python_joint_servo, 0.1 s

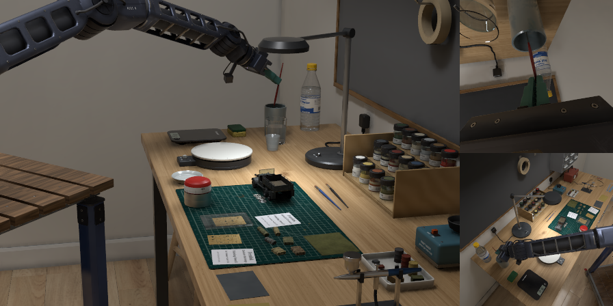R joints -97 72 -27 39 -12 26 48, 260 1083 929, 41 69 -60, -86 51 0, 4. Camera 1323 -828 1330, -52 81 -28, 84 54 0
arm.servo_j([-1.688, 1.263, -0.467, 0.684, -0.210, 0.454, 0.844])
arm.gripper.move(0.004)

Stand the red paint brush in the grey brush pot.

arm.servo_j([-1.700, 1.289, -0.486, 0.701, -0.213, 0.421, 0.876])
arm.gripper.move(0.000)
